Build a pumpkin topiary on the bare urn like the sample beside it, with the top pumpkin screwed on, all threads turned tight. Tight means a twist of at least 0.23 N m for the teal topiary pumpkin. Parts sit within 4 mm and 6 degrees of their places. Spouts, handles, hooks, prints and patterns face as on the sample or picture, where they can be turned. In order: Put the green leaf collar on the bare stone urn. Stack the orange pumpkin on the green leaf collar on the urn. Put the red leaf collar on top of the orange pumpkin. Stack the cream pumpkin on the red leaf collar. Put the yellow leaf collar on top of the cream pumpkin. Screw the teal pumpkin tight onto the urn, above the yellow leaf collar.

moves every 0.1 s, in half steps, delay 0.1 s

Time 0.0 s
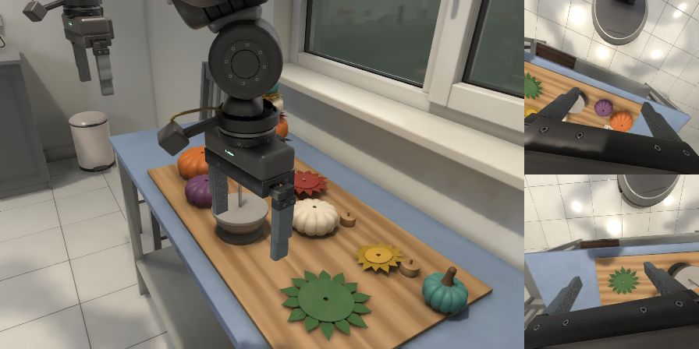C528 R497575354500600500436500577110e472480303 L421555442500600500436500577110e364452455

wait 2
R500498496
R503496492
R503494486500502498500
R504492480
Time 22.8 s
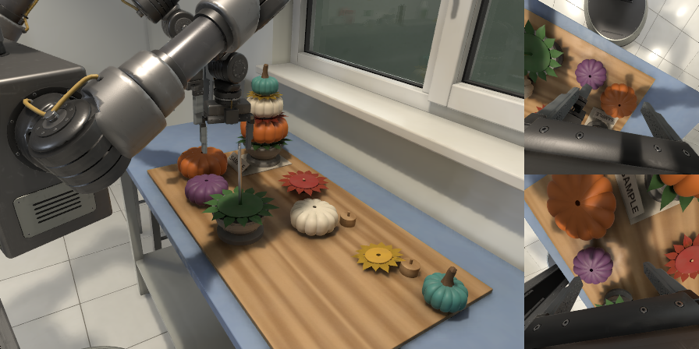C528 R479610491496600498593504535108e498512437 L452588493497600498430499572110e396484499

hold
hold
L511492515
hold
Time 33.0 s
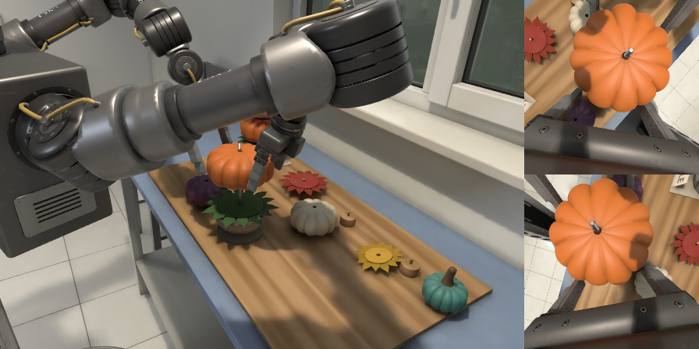C528 R503603438472594517550499587100e528521364 L477603453529594483450500413100e418515508

R494556503 L507556495
R494552503 L507552495
R494540503 L505538494
R494528503 L505526494
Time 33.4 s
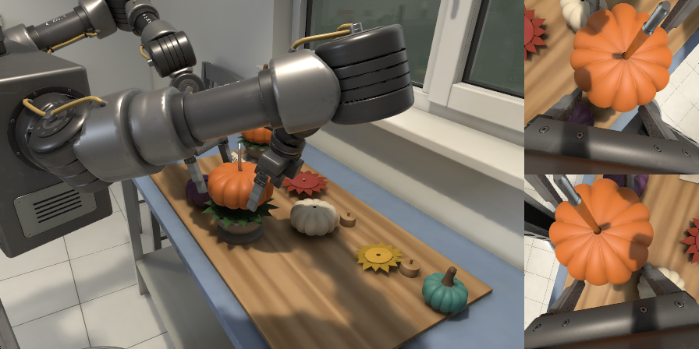C528 R503614438472594517550499587100e531528367 L477614453529594483450500413100e421523509

L505512494
R494504503
L507498495
hold
hold
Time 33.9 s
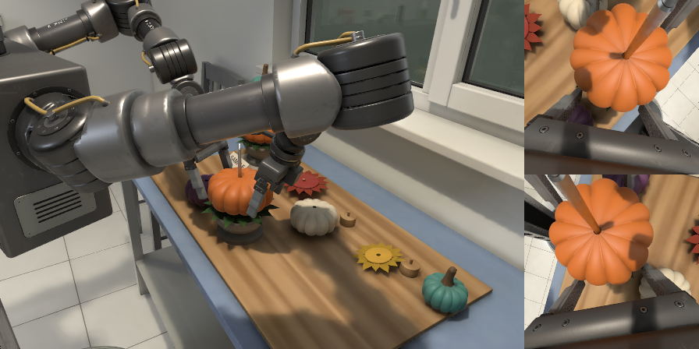C528 R503617438472594517550499587100e531530367 L477617453529594483450500413100e422525509

R494498503502500502510 L507498495498502498510
hold
hold
L502498496500500498500
hold
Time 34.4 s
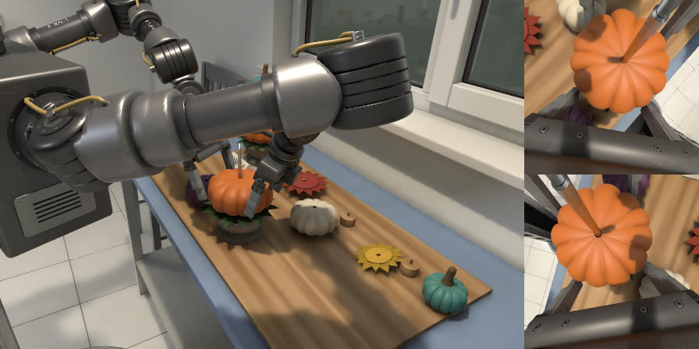C528 R503617438471594518550499587110e531530367 L478616452529594483450500414110e423526509

hold
hold
R510486495 L492488505
R521470490e498502478 L481474512
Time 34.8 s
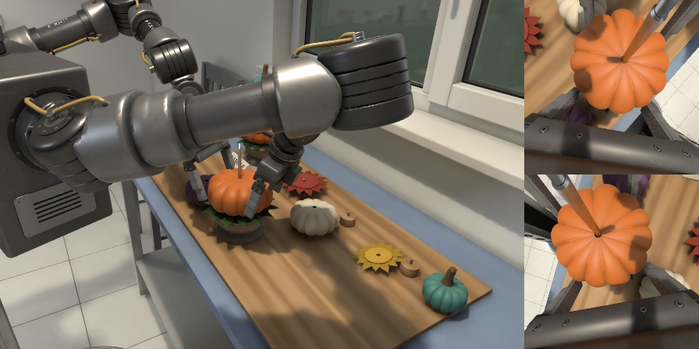C528 R503616438471594518550499587110e531530367 L477616452530594483450500413110e423525509

R529444491498510500500 L476452524
R537430495496528498500 L473440538502500504500
R555448509495560493500 L468458569505500510500e455454530
R573480518491590491500 L463486601509500517500
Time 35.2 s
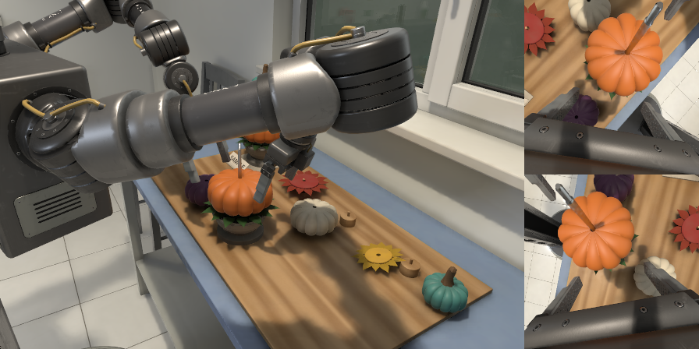C528 R510605437474595520561500579110e530528362 L472607459528595484450500413110e417519513

R584498524489606493500 L461508621510500521500
R584502524488608495494e500488526 L461516625512500521500
R580502521486610497500e498482542 L458520629512500521500
R572500520486608499491e499482558 L459518623512500519500
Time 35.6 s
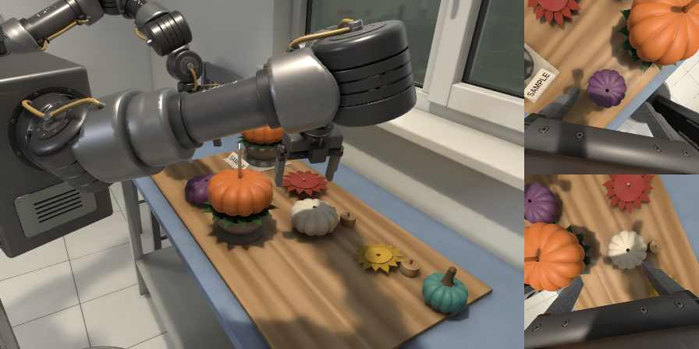C528 R527604441495597523599501517104e530526363 L465608483515599491450500414110e408515521

R564500524486608501500e498482570 L464516611511500517500
R558502529486610503493 L469512596509500515500
R548502530488608505500 L478510572507500513500
R541500536489610507492e488486587 L484506549505500508500
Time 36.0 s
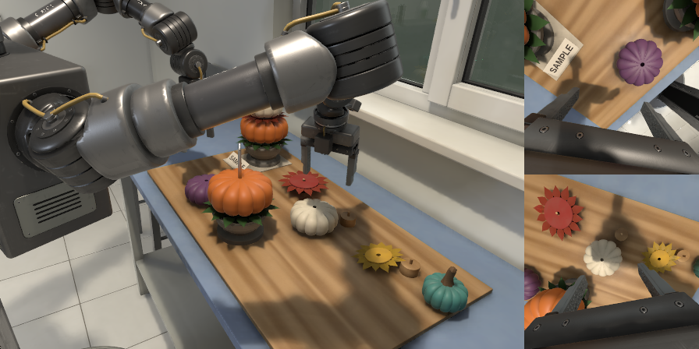C528 R538604445507599513587501451090e529523377 L458611503504600497450500414110e403515527

R533500537491608509500e484488587 L492502525504500504500
R526500542495610512493e482494587
R520500546497610514500e483502579
R520500548499608512492e484506573 L500500498
